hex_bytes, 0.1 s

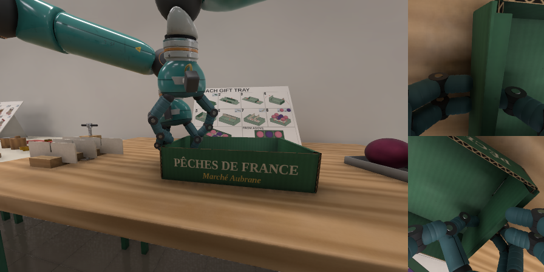R -41 37 300, -1 96 29, -93 10 -35, 56, tips 0 -37 135, 12 36 136, -12 36 136. L -60 99 348, 14 99 -3, 97 -15 -20, 6, tips 0 13 129, 12 -10 130, -12 -10 130. Base. Camera 115, 0 12 99, 100 0 0

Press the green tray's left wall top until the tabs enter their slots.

81280283E8008008008E5800800800800800800800800800800800800800800800FFD800800800800800800800800800800800800
